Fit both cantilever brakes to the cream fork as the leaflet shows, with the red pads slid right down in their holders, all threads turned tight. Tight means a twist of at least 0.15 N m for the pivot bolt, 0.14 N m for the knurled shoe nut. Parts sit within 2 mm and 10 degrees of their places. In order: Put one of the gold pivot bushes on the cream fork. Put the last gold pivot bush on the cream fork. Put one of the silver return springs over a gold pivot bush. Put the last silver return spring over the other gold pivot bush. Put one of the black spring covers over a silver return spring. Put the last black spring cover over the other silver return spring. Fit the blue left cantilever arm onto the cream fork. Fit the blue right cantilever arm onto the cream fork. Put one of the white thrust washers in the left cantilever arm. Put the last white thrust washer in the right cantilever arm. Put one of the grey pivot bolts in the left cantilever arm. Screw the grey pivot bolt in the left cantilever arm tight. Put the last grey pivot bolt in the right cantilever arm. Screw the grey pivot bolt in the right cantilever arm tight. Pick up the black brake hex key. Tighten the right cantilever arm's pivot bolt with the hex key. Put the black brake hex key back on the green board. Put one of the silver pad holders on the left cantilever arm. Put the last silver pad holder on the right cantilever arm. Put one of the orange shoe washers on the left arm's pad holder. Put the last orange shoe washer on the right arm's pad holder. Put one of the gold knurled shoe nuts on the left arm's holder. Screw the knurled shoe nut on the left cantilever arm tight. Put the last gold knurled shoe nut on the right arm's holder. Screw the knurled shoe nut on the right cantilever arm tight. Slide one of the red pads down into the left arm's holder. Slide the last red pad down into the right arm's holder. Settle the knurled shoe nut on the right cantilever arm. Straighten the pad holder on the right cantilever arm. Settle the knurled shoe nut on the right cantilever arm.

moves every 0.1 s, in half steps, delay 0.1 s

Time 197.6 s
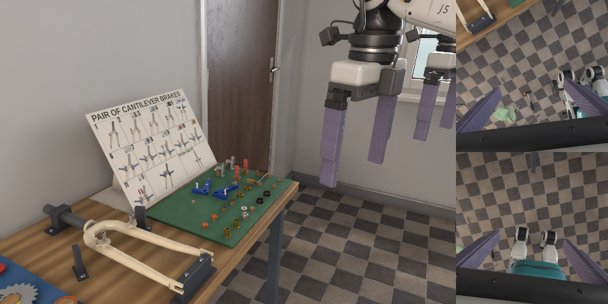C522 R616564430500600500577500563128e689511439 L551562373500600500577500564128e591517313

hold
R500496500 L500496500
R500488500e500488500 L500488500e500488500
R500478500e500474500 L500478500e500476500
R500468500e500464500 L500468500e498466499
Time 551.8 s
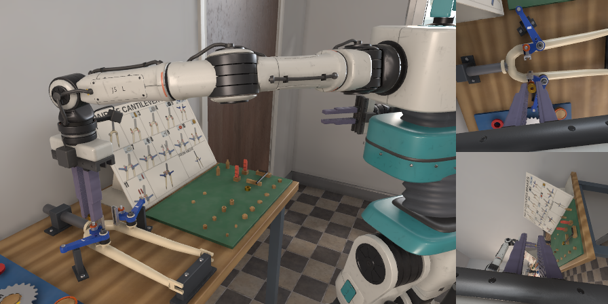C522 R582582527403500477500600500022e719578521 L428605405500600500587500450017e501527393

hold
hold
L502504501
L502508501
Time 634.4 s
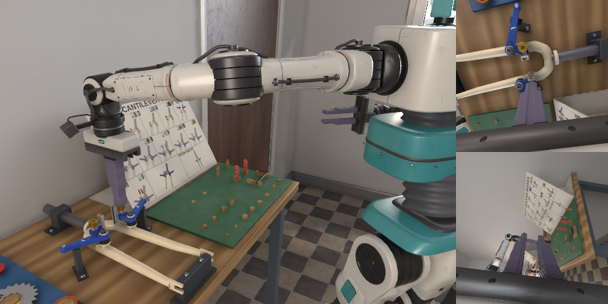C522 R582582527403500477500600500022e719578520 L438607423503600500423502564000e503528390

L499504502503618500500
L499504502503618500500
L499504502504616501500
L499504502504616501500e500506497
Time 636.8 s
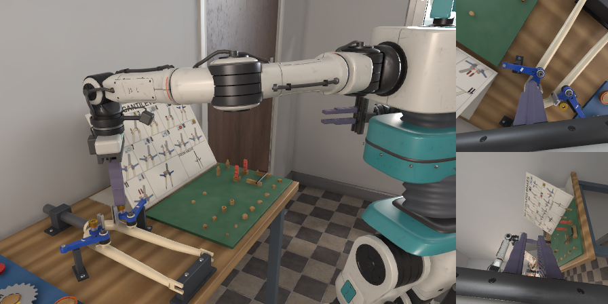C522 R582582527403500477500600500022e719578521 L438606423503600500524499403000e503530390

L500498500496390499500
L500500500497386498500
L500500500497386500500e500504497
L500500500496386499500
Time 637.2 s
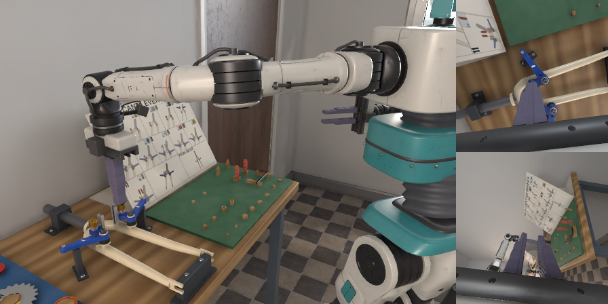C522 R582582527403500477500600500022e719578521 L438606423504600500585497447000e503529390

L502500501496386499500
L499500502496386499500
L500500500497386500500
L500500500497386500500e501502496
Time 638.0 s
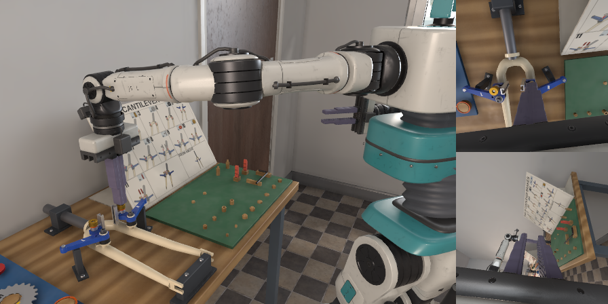C522 R582582527403500477500600500022e719578521 L438606423503600500537499593000e503528390

L500500500497386500500e500504497
L500500500497384500500
L500500500498384499500
L500500500497386498500
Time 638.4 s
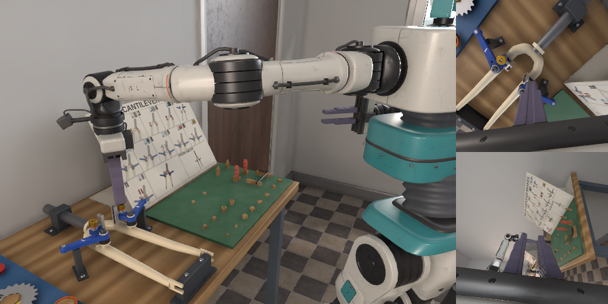C522 R582582527403500477500600500022e719578521 L438606423503600500443502582000e503528390

L500500500496386499500
L500500500496386499500e498504499
L500500500497386500500
L500502500497394500500
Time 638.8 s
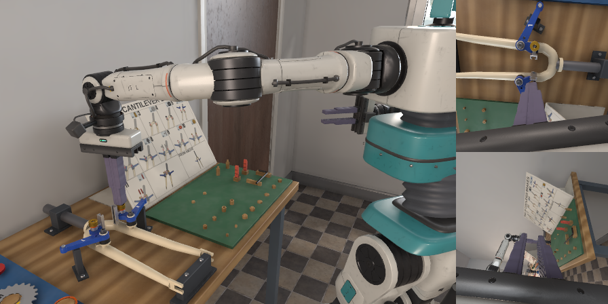C522 R582582527403500477500600500022e719578521 L438606423504600500400504508000e503528390

L501506498497434500500
L500510500500486500500
L500508500502546501500
L502504501503592500500
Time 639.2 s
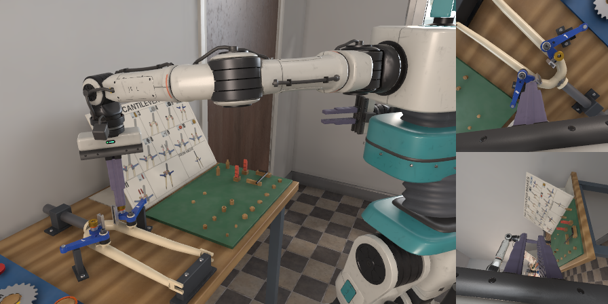C522 R582582527403500477500600500022e719578521 L438607423503600500403503476000e503528390

L500504500503612500500
L500504500503616500500e497506500
L500504500504618501500
L500504500504618501500
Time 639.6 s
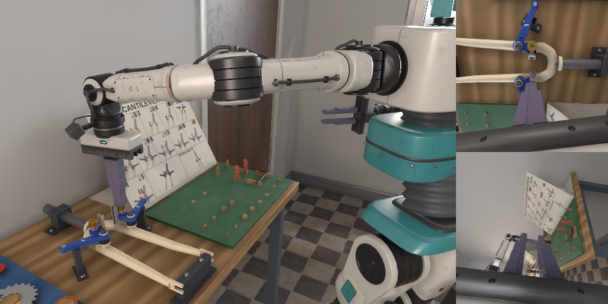C522 R582582527403500477500600500022e719578521 L438607423503600500411503545000e503528390

L500504500503616500500
L499504502503616500500
L499504502503616500500e498506499
L499504502504616501500
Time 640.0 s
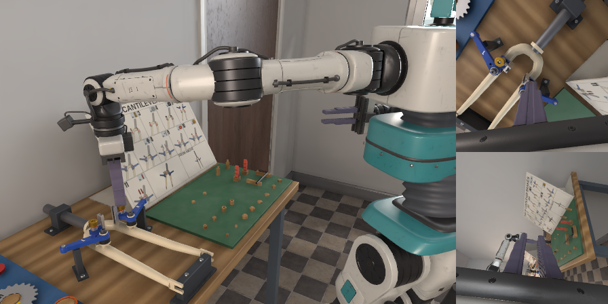C522 R582582527403500477500600500022e719578521 L438607423503600500478501598000e503528390

L499504502504618501500
L499504502504618501500
L499504502504616501500
L499504502503616500500
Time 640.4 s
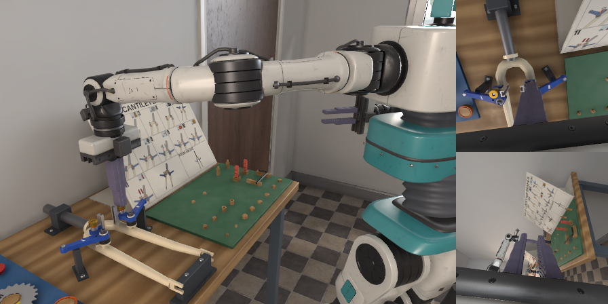C522 R582582527403500477500600500022e719578521 L438607423503600500569498572000e503529390

L500504503503616500500e498506499
L499504502504616501500
L499504502506618499500
L500504500504618501500
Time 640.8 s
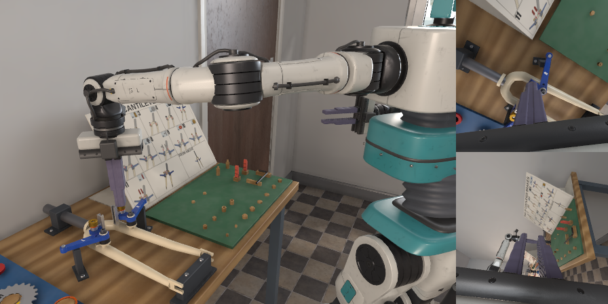C522 R582582527403500477500600500022e719578521 L438607423503600500600497504000e503529390

L500504500504616501500
L497504500504616501500e500506497
L497504500504616501500
L497504500504608501500
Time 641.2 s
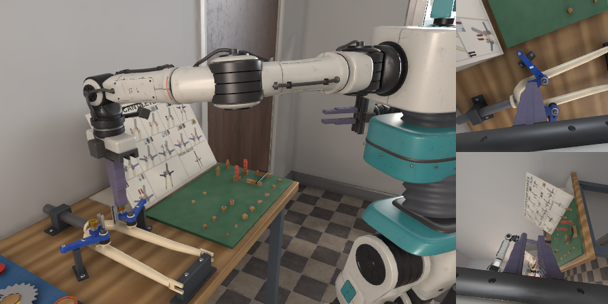C522 R582582527403500477500600500022e719578521 L438607423504600500567498426000e503530390

L499506502502568501500
L499504502502526501500
hold
hold
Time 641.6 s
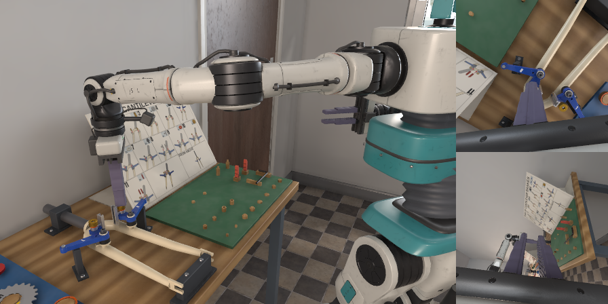C522 R582582527403500477500600500022e719578521 L438607423503600500521499402000e503530390

L497498500
L497494500500494500500
L500494500498456499500
L503496500497416500500
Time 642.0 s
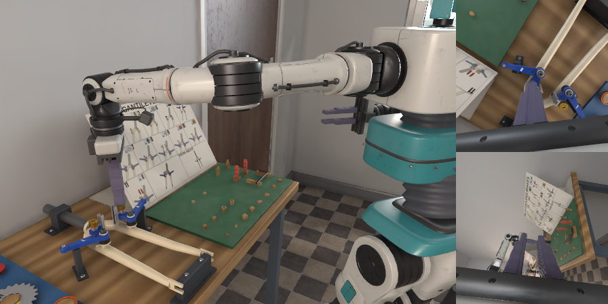C522 R582582527403500477500600500022e719578521 L438607423503600501523500403000e503530390

Re500498500 L500498500497400500500e501504498
L500500500496396499500
L499502502496396499500
L500500500497396500500
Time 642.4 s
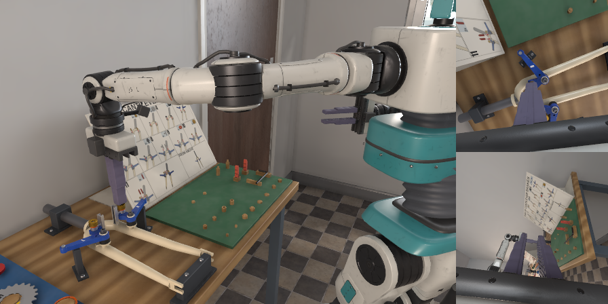C522 R582582527403500477500600500022e719578521 L438606423503600500581498441000e503530390

L500500500497396500500
L500500500497396498500
L499500502497396498500e500504500
L500500500497396500500
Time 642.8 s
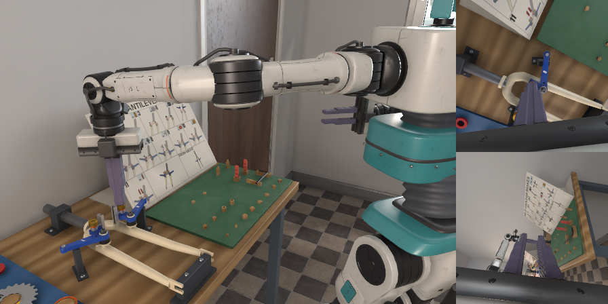C522 R582582527403500477500600500022e719578521 L438606423503600500598497517000e503529390

L501500498497396500500
L501500498496394499500
L500500500496394499500
L499500502497396500500
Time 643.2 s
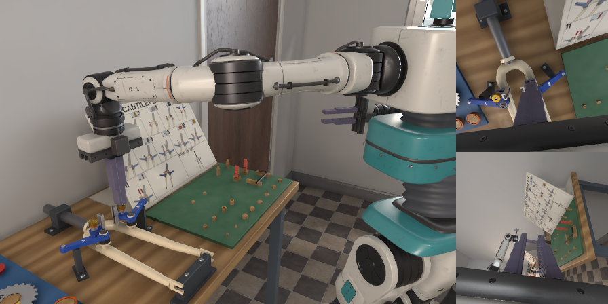C522 R582582527403500477500600500022e719578521 L438606423503600500556498583000e503529390

L500500500497396500500e500504497
L500500500498396499500
L500500500498396499500
L500500500496396499500
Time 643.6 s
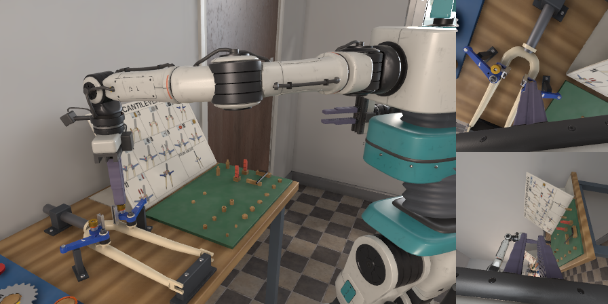C522 R582582527403500477500600500022e719578521 L438606423503600500479500598000e503529390

L500500500496396499500
L500502500497404500500
L500506500498440499500
L500510500500486500500
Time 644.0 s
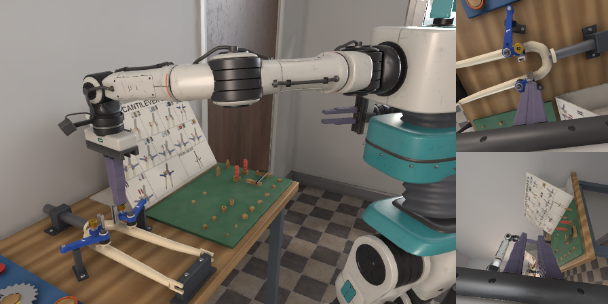C522 R582582527403500477500600500022e719578521 L438606423503600500417503555000e503528390

L500508500502542501500e501508496
L503504500503584500500e500508497
L500504500503602500500
L498504499503606500500
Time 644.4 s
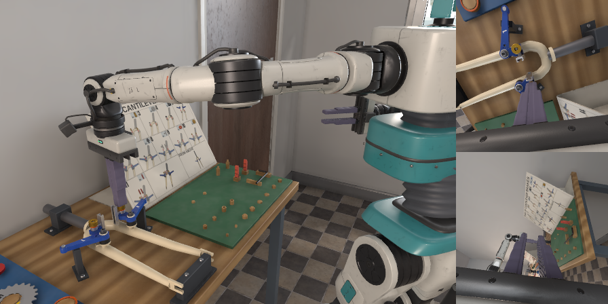C522 R582582527403500477500600500022e719578521 L438607423503600500432502573000e503529390

L498504499504608501500
L498504499504608501500
L498506499504606501500
L498506499502606501500e498506499
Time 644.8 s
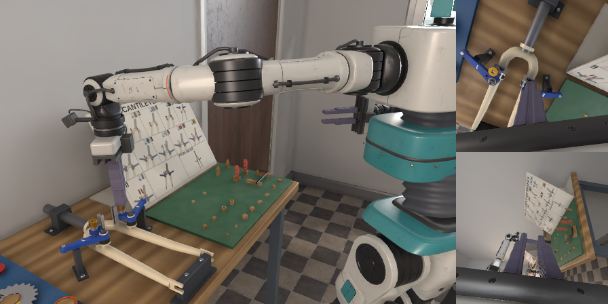C522 R582582527403500477500600500022e719578521 L438607423503600501505499600000e503529390

L498506499502606501500
L498506499504608501500
L498506499504608501500
L497506498503606502500
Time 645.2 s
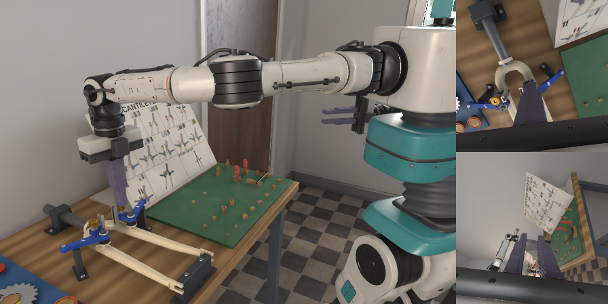C522 R582582527403500477500600500022e719578521 L438607423504600501575497566000e503529390

L496506499503606502500
L496506499503606500500e500506500
L497506500503606500500
L497506500504608501500
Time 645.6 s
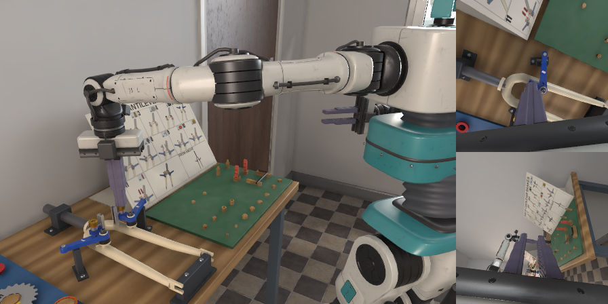C522 R582582527403500477500600500022e719578521 L438607423504600500600496493000e503529390

L497506500504608501500
L497506500504606501500
L499506502504606501500
Re498500499 L498504503504600501500e502508497
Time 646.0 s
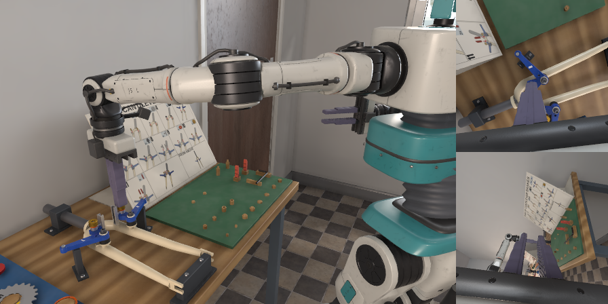C522 R582582527403500477500600500022e719578521 L438607422504600500556498417000e503529390

L498496503504564501500
L498488503502524501500
L500488500
hold
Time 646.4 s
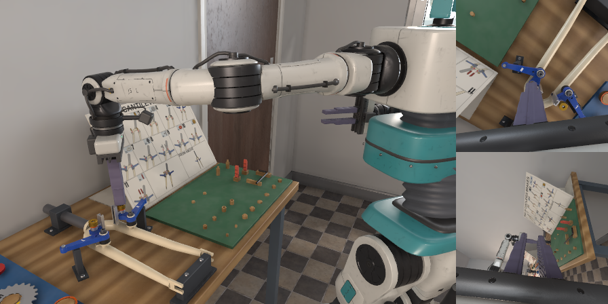C522 R582582527403500477500600500022e719578521 L438606423503600500522499402000e503530390

hold
hold
L500500500500454500524
L500500500500408500500
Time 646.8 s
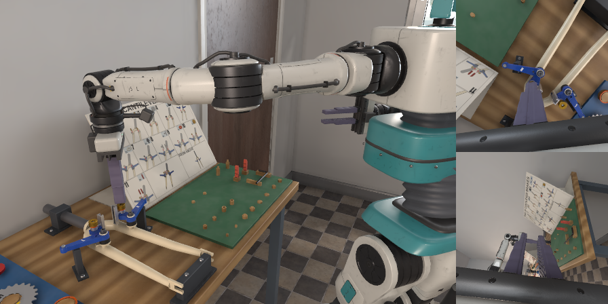C522 R582582527403500477500600500022e719578521 L438605423503600500526499403000e503530390

L499500502500394500500
L499500502500394500500
L500500503500394500500
L502500501500392500500e506504489
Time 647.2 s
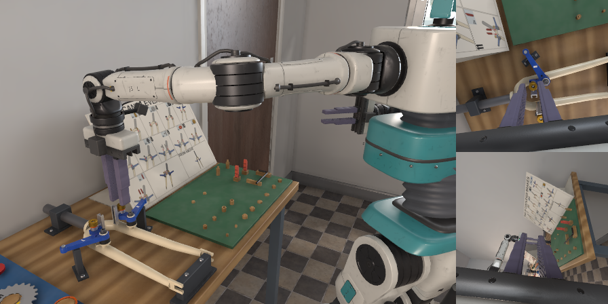C522 R582582527403500477500600500022e719578521 L438605423502600502588499452024e504529389

L500500500500392500500
L497500500500392500500
L499500502500394500500
L500500500500394500500
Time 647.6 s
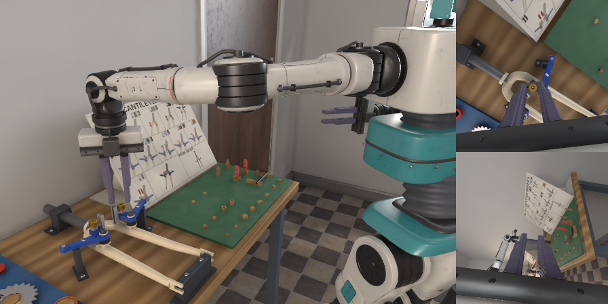C522 R582582527403500477500600500022e719578521 L437605423499600503595500532024e505529388

L500500500500392500500e502502494
L500500500500392500500
L500500500502392501500
L500500500500392500500
